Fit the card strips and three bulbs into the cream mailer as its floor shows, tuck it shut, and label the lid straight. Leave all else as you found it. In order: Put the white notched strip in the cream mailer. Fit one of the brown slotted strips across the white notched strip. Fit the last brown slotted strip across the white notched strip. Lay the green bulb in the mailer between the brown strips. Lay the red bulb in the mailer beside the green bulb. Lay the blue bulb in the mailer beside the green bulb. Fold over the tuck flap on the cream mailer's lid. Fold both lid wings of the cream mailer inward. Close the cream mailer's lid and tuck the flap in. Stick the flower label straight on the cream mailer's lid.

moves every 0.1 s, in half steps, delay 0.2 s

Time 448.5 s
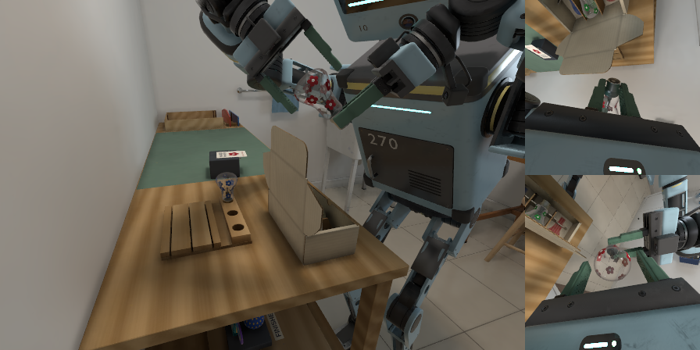C522 R520505357568571480568429479082e502496436 L530519352433571520472501404025e620508293

R444506546503512515500 L549552498503490472500
R436536567506518522500e451504584 L551552502503486466500e504492499
R434554577509522526500e452508600 L548550503501484464500e500488502
R438562577511524527500e459514602 L544550503501484465500
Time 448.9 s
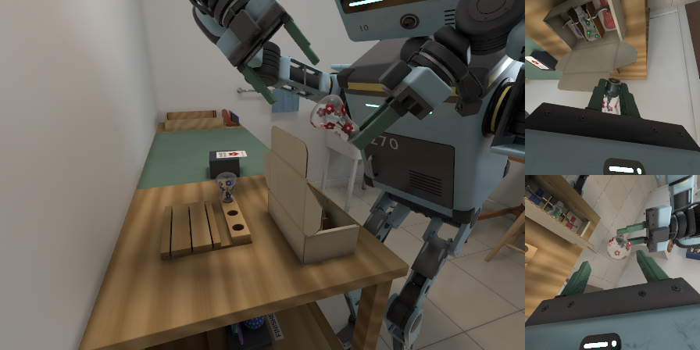C522 R508505366559577477572437472082e497495446 L540529352445582517480507402025e623509292

R440568574511524525500e467518593 L538554503501482465500
R441572572514524523500e477514585 L526560511499480465500
R441572572516524524500 L516564522496480467500
R443576570518524524500 L504568533496478469500
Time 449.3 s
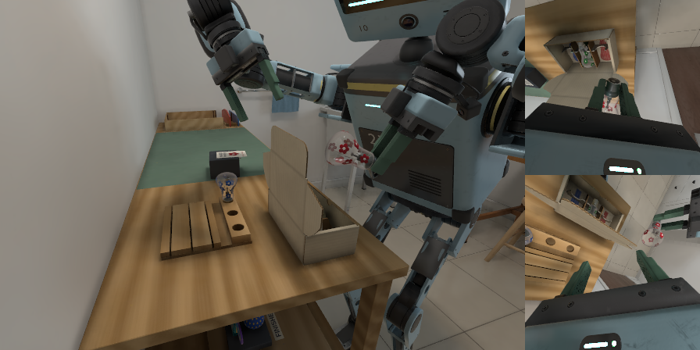C522 R496520383539589475576454454082e489498466 L548541353466593512496511401025e619508293

R448582567518524522500 L491572543496476471500
R450588566520524522500 L479574555496474471500
R455588564520524520500e497518548 L469570563495474473500
R459588563520524520500e498516540 L472558560494476478500
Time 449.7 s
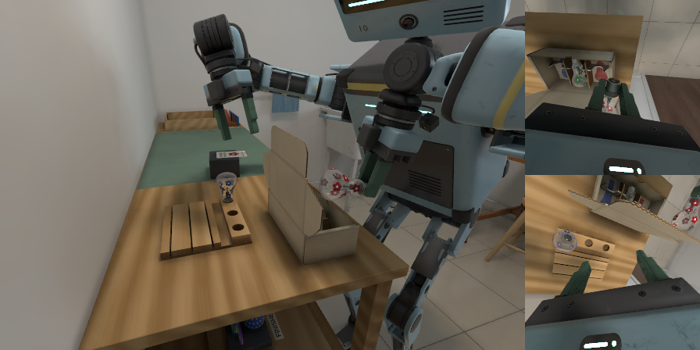C522 R486535396521596481572472437082e488501477 L548555361485599505513507401025e606510297

R463590562522522521500e499520536 L477540546495482485500
R471576553521518516500e499516524 L486522530498490491500
R478554538516514511500 L493508513
R486532522509508508500
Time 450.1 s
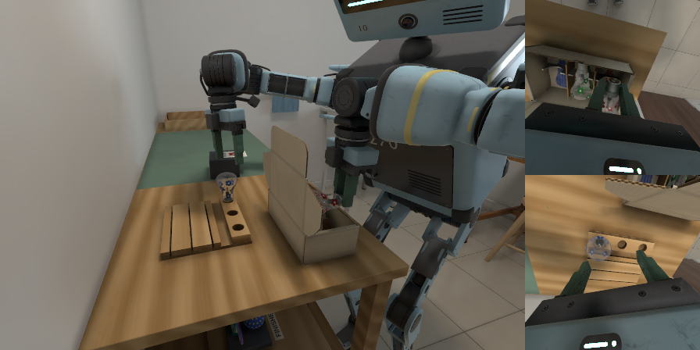C522 R476556411503600496562495422082e487506488 L542566373500600500529500404025e585514309

hold
R500502502
hold
hold
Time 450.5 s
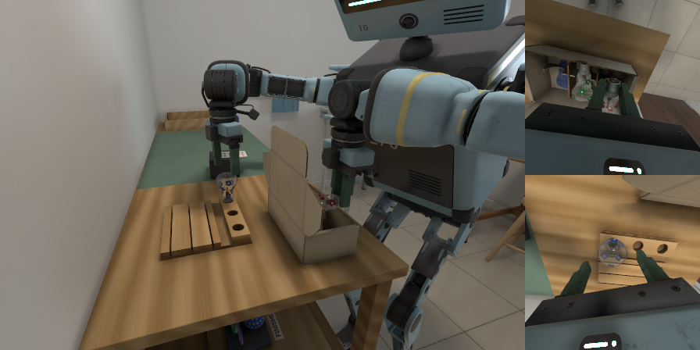C522 R475561414500600500559500419082e487508489 L542566373500600500529500404025e585514310

hold
R500508500 L496522497500498500500
R500518500 L491544496500498502500
R500528500 L490558498
R500530500 L494556499
R502532502 L496550499e500522500
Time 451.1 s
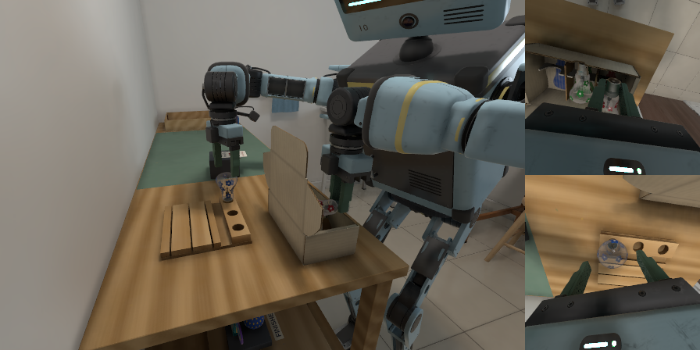C522 R475563414500600500559500419082e487508489 L541571372499600500530500405025e585516310

R502530502 L498540500e500514500
R500524502 L500536500
R500518500 L500530500
L500518500
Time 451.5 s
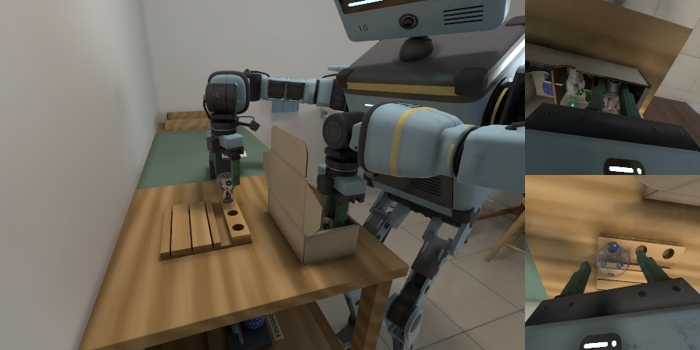C522 R475570414500600500559500419082e487512489 L540583372499600500530500405025e585523310

hold
R500500500
R500500500500500500475 L500502500500500500509
hold
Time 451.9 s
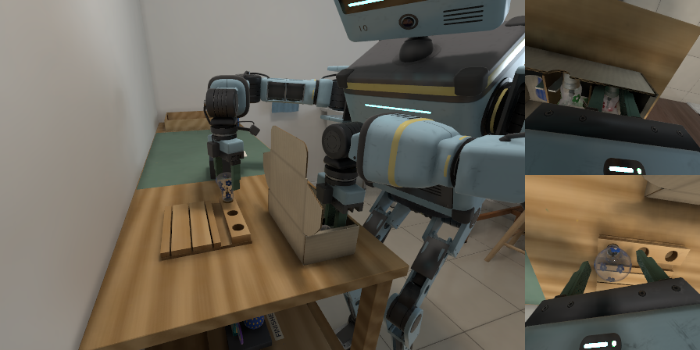C522 R475571414500600500559500419082e487513489 L540586372499600499530500405025e585524310

hold
hold
R500496500 L502494500
R500480498 L502472500
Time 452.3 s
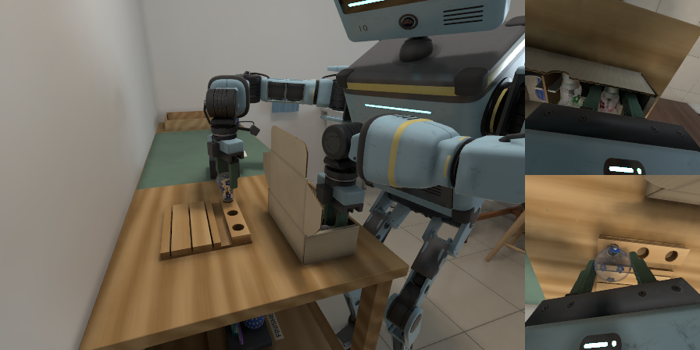C522 R475571414500600500559500419059e487513489 L540586372499600499530500405034e585524310

R501462496500500498497 L502446500500500500510
R503448484497496495500e501472486 L502418498499502504500
R506440469494490491500 L503400496500506508500
R508428451489486484500 L500394492500514518500
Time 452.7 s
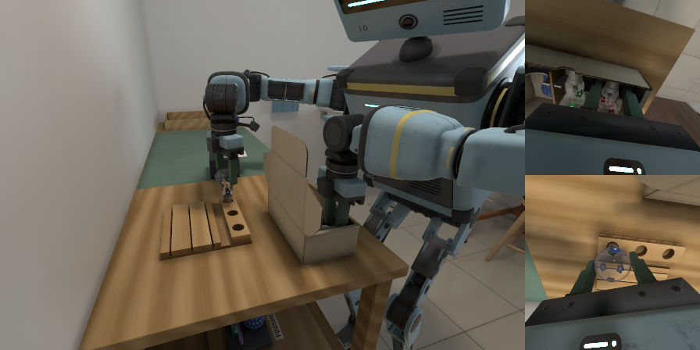C522 R475566413501600500559499420059e487509488 L540578372499600500530500405043e585518309

R510422437488482479500 L496398489499520526500
R511414433486480479500 L493400484498522530500
R514412438486478479500 L493406482500522531500
R518410442483478480500e509472445 L494424468500522531500e559474469
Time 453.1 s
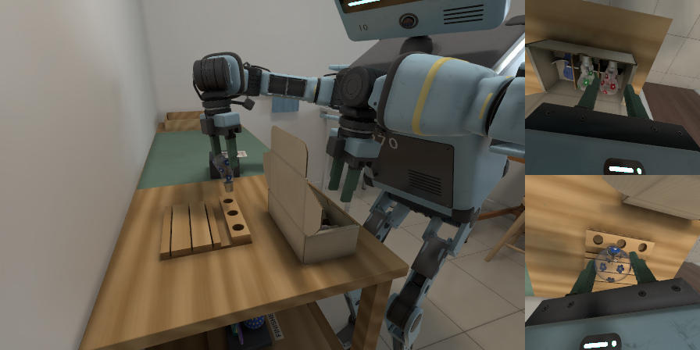C522 R477550402514599493567485428059e487505478 L540555371483599500518503402044e592507305

R521408443483480480500e513466443 L496442450500522531500
R527408444483480480500 L496456438500522531500
R534410443483478480500 L496456438500522531500
R540418445483476480500 L494438456500522531500
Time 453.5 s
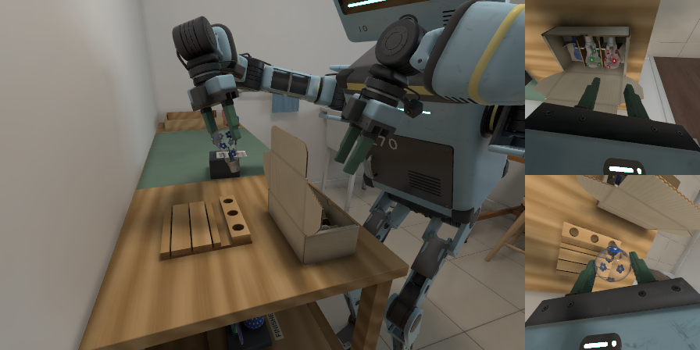C522 R480533391528595485574469440059e489500469 L538541364464593504503506400044e602504300

R550420445481476482500 L494414476500522533500
R560430443481476482500 L496402487498522532500
R571442443481476482500 L496406491498522528500e536484495
R581458441481476482500 L495426493500516522500e529486496
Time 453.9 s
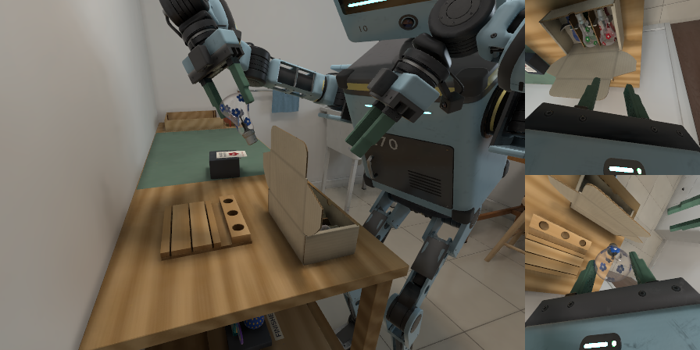C522 R490512377546586479577449461059e495494451 L537524354442580513483504402044e620505294

R587474442483476484500e523498456 L497450495501510516500
R589492444485476485500 L498474498500506508500
R585500450484480487500 L500490500
R567508462488484489500 L500500500
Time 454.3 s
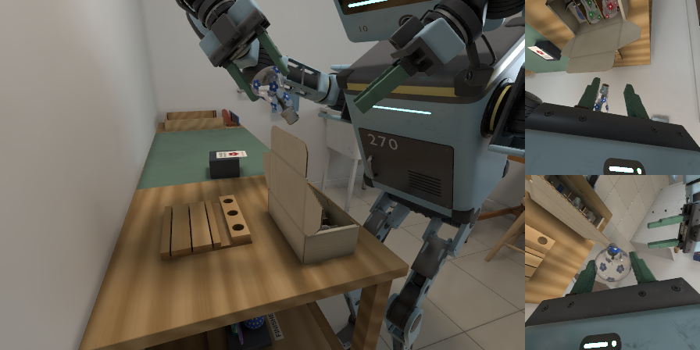C522 R505504366559578478575437481059e499494442 L537511352433571519472500404044e624503293

R543506478493490495500
R520504490496496497500
R507502497
hold
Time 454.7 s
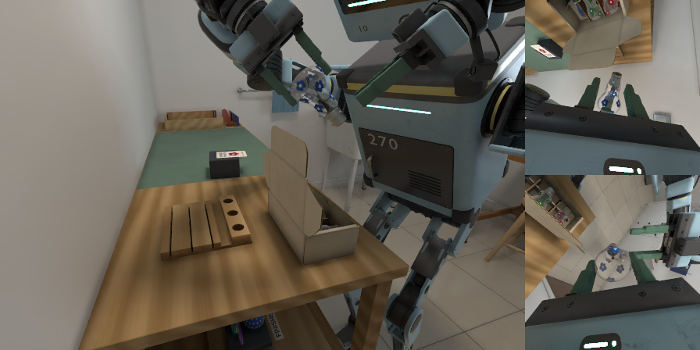C522 R520505357567571480572431496059e501498436 L537509352432571520471500404044e624503293

hold
hold
B499501499
B494504494
B486511485
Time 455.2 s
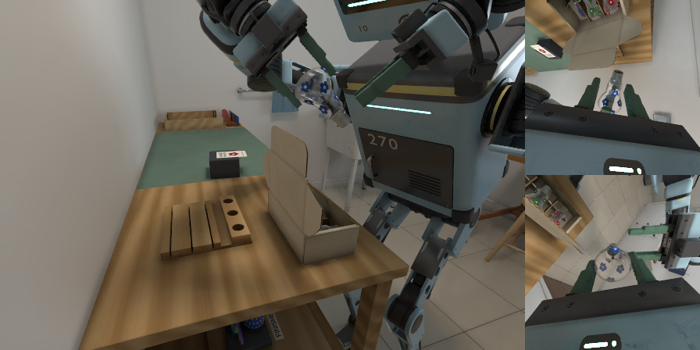C522 R520505357567571480572431496059e501498436 L537510352432571520471500404044e624503293

B477519474
B469526465
B462531458
B459533454
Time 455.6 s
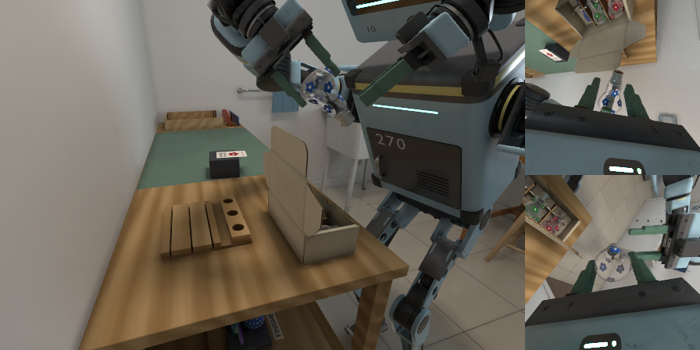C522 R526505363566571475571430491059e513498443 L542510357434571525465500406044e626503292

B459534453
B461533455
B465529460
B472523468
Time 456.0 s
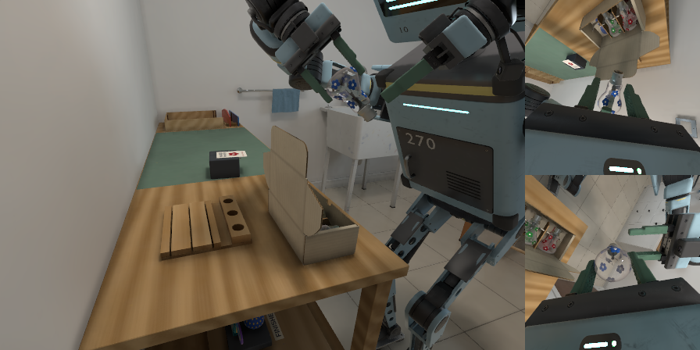C522 R538505372562571467570431482059e531498452 L554509364437571533453500411044e628503290

B480516477
B491508488
hold
hold
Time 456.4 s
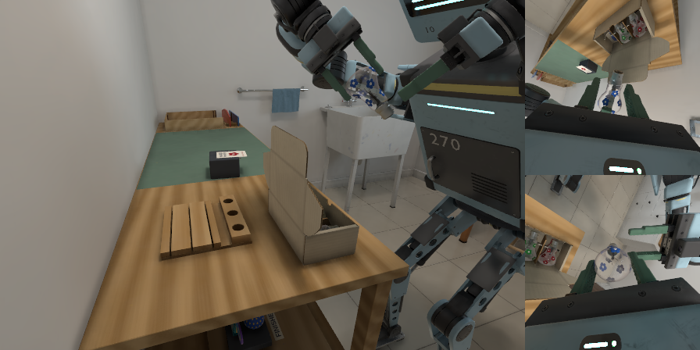C522 R548505378559571462568431476059e550498459 L562509368440571538446500416044e629503287

hold
hold
hold
hold
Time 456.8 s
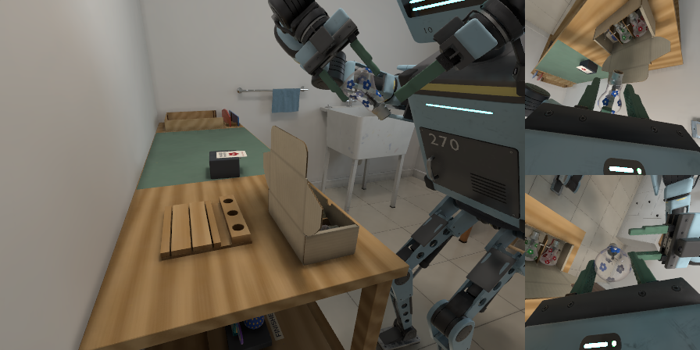C522 R547505378559571462568431476059e550498459 L561510369440571538446500416044e629503287

hold
L491510502
L482520507
L476526507
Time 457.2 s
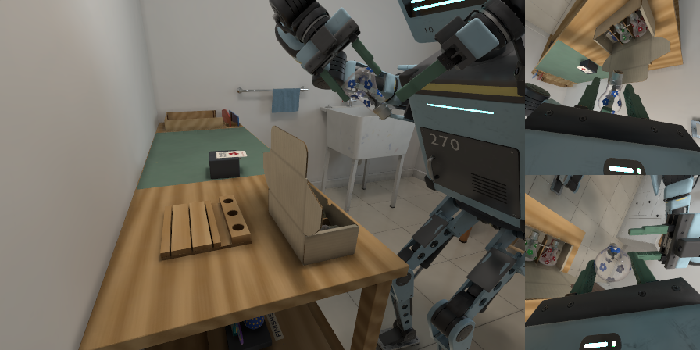C522 R547505378559571462568431476059e550498459 L561510369440571538446500416044e629503287

L472528507502500498500
L476524506
L483518505
L491510504
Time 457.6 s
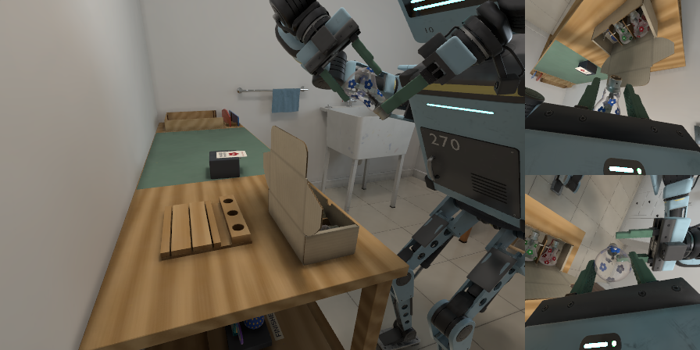C522 R547505378559571462568431476059e551498459 L555516370441571539446501416044e625506289

hold
hold
L500500500500500500479
hold
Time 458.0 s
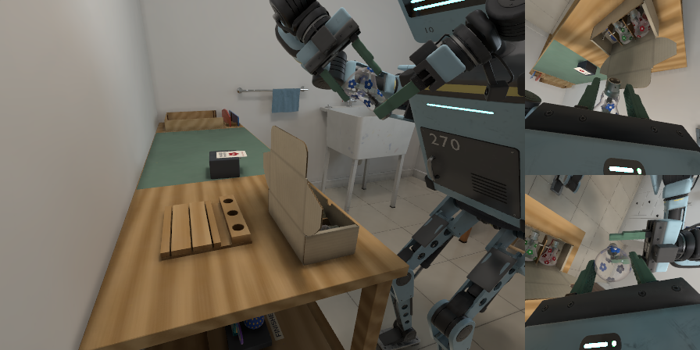C522 R547505378559571462568431476059e551498459 L554517371441571539446501416044e624507289

hold
hold
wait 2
R500500500500500500523 L500500500500500500497
hold
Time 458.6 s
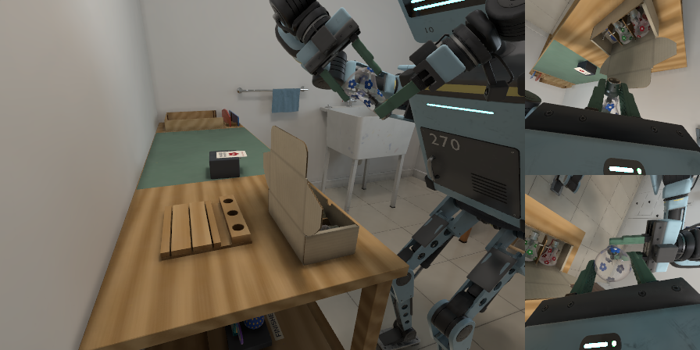C522 R547505378559571462568431476059e551498459 L554517371441571539446501416025e624507289

hold
hold
R493492505 L504508499500498498500
R479476512 L509526498499494496500
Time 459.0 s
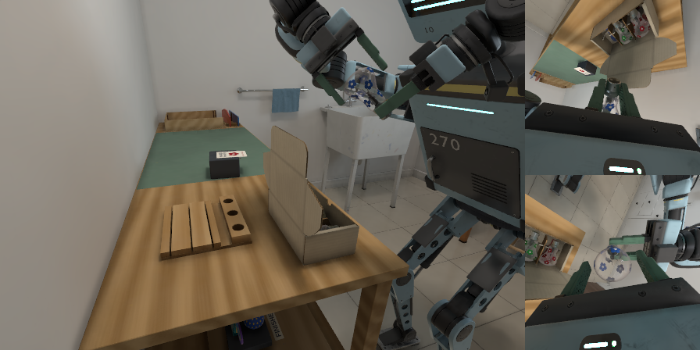C522 R547505378559571462568431476082e551498459 L554517371441571539446501416025e624507289

R462472525497498505460 L503540507498488489500
R448484539493492515460 L486548522498482481500
R439502549487488522460 L475550534496476477500
R442518548487486526464 L470550539497474475500
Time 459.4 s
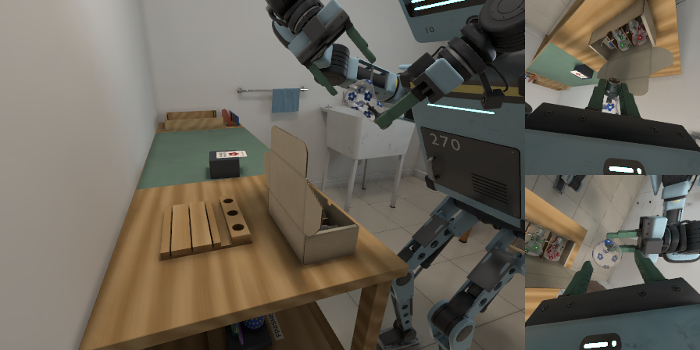C522 R540501383556573461572434480060e552494458 L554525372444576533453504412025e620508291

R448530545486484528500 L472550539497474475500
R451532541484484529500 L475550536496474477500e442490556
R449532541484486529500 L475548536496474477500
R449532543484486529500e488512553 L472548537497474475500
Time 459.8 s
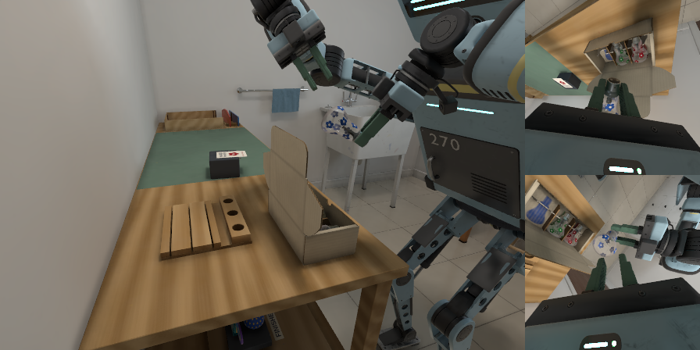C522 R528506393546579459585448495024e549496467 L548536381454586521472508404025e607506302

R451530543486484528500 L474548538497476475500
R451530541486484528500 L474548538496476477500
R451528539484484529500 L474546538496476477500
R449530541484486529500 L474548538497474475500
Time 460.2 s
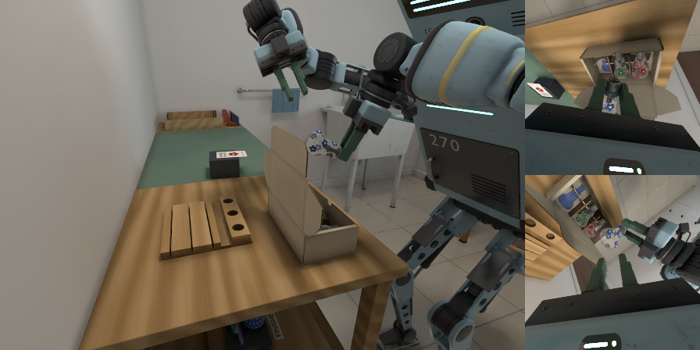C522 R519512401535582455593465509024e547499475 L543545388466593512490509401025e598507312

R449528541484486527500 L476548538497474475500
R451530539487486526500 L476548540496474477500
R459524533489488524500 L476546538496476477500
R471516525491490516500 L476544538496476477500
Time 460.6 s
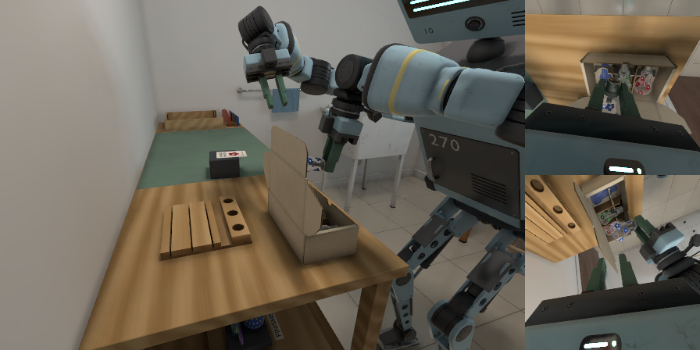C522 R507519411521583448597490524024e546505487 L537557397485599504514506401025e587511331

R485508515494494509500 L479538533498480481500
L485526524498486487500
R500502500 L491516513499492494500
R500500498 L497506504500496498500
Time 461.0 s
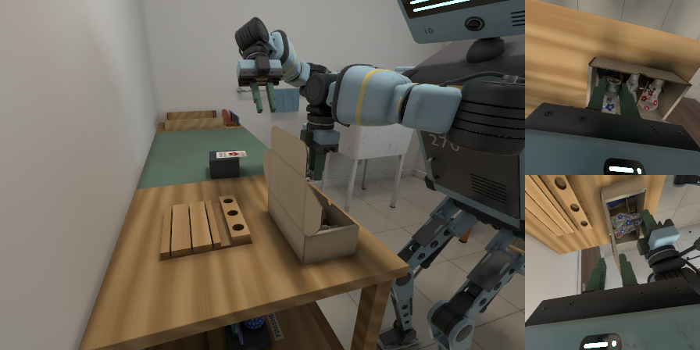C522 R502521415517582445596500529024e546508491 L532565404499600500529500404025e583515345

hold
hold
hold
hold
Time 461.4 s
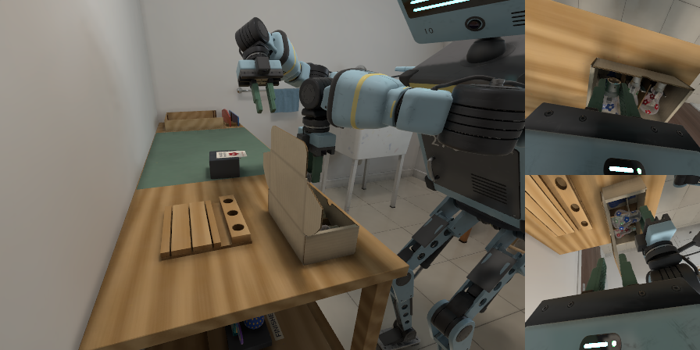C522 R502522414517582445596500529024e546508490 L532566405500600500530500405025e583515347

L494522499500502500500
L489546496
L491560496500502500500
L495558497
L498550500
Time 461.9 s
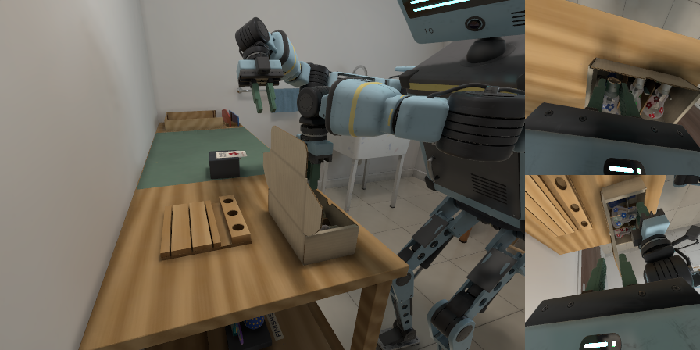C522 R502522414517582445596499529024e546508490 L531574404500600500529500404025e582519347

L498540500
L498534500
L500530500500500500509
L500520500
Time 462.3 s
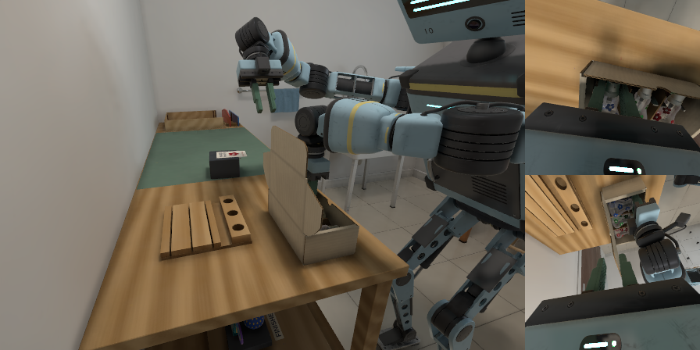C522 R503521414517582445596499529024e546508490 L530583404500600500529500404025e582523347

hold
L500500500
R501502496 L500494500
R505512483 L502474500
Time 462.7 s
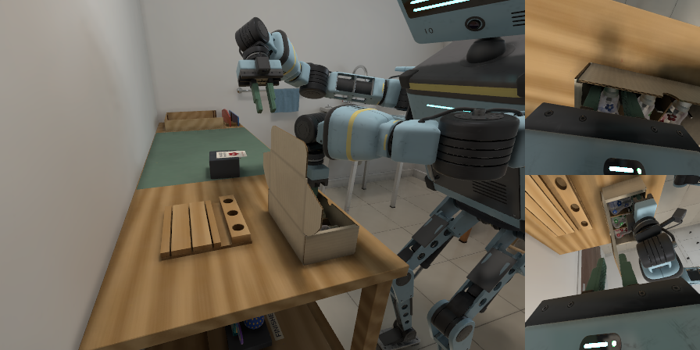C522 R502521414517582445596499529024e546508490 L530586404500600500529500404034e583526348

R511522465e500504492 L502450498500498500490
R512524462e498504487 L505424493502494498500
R511518467 L509408485505488497500
R508510481 L513414464509472496500
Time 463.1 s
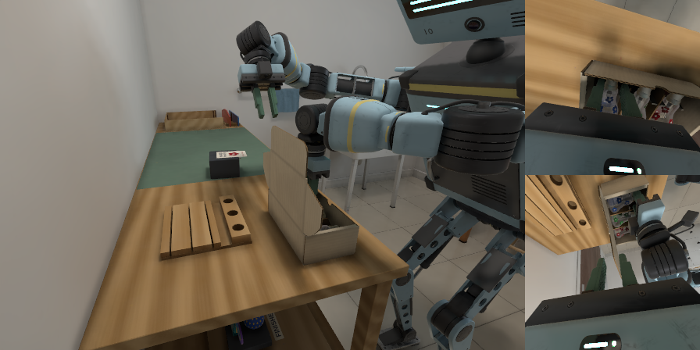C522 R504525410517582445596499529024e546509489 L531579404500600500530500405024e582523347

L520432441514456493500
L528436432518448491500
L534432433518446491500
L532430431516446491500e541474416
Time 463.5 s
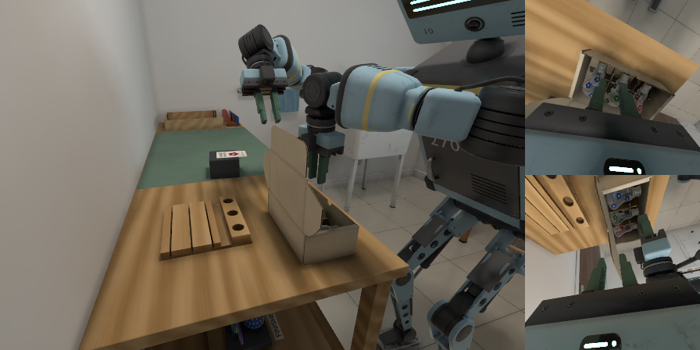C522 R505527406517582445596499529024e545510488 L534561394503600509552506415024e585515337

R500500500 L526434430516448491500
L515442425518448489500
R500502500500500500500 L505454422516446489500
L489466420516446489500
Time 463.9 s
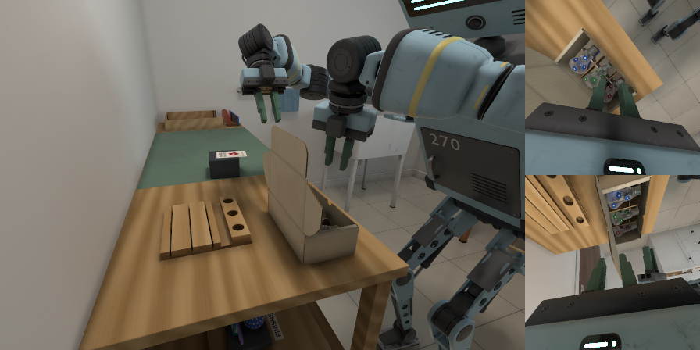C522 R505527406517582445596500529024e545509488 L540547379502597523582511444024e593511318

L476478418516448491500
L462496415516448491500
L454506415516448491500
L447516418514446489500
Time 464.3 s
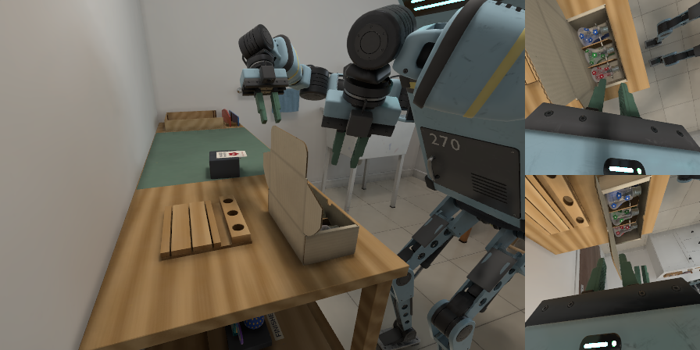C522 R505527406517582445596500529024e545509488 L536540359496593536599509487024e603511305

L448520424514450491500
L460520443509460494500
L473514462507472497500
R500500500 L487506483502486498500
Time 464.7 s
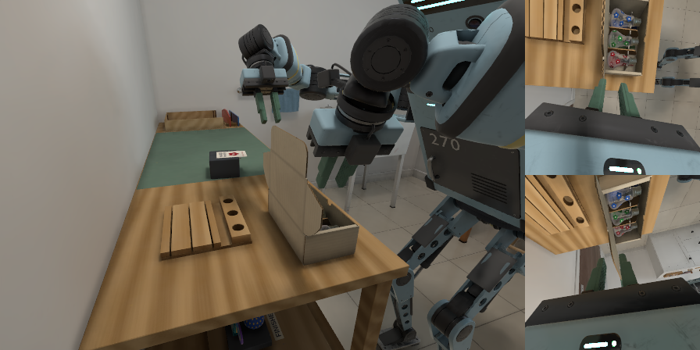C522 R505527406517582445596500529024e545509488 L526544343488590543597501524024e605514303

hold
L500500500
hold
hold
